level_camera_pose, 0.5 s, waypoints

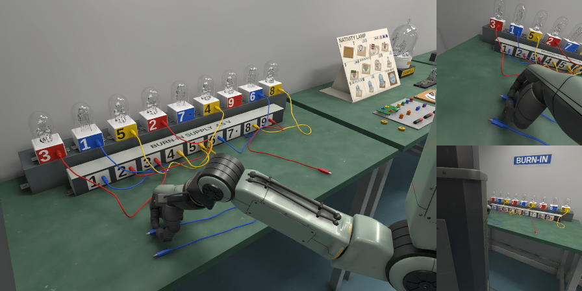R -138 541 516, -32 93 -16, -45 0 89, 0, tips 23 43 128, 25 66 130, 8 53 76, -13 50 69. Base. Camera 554, 0 51 86, 100 0 0
R466635379468593484455500589000t500500500i500500500m500500500r500500500 B500500500

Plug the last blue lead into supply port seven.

R471615388467594486462501592000t501511495i502489494m500501498r500502498
